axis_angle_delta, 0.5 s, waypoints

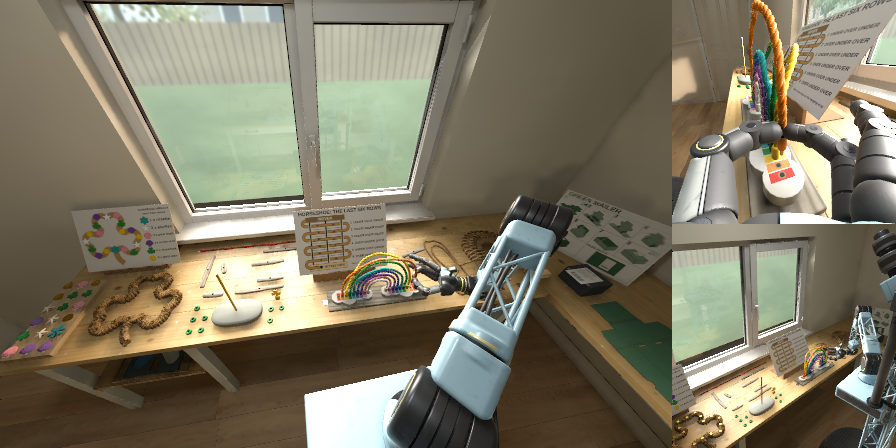R 544 -251 101, 39 92 -4, 92 -39 0, 0, tips 0 -15 158, 30 95 176, 0 9 160, -30 95 177. Base. Camera 23 187 906, 75 -14 -65, -19 -98 0

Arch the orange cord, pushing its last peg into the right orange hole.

position: -0.2 0.0 -0.3; rotation: 0.41 0.50 0.76 0.3; gripper: 0.0; thumb: 0.0 0.9 -0.5; index: 0.0 -0.2 0.1; middle: 0.0 -1.4 -0.8; ring: 0.0 -0.2 0.1
base: 0.0 0.0 0.0
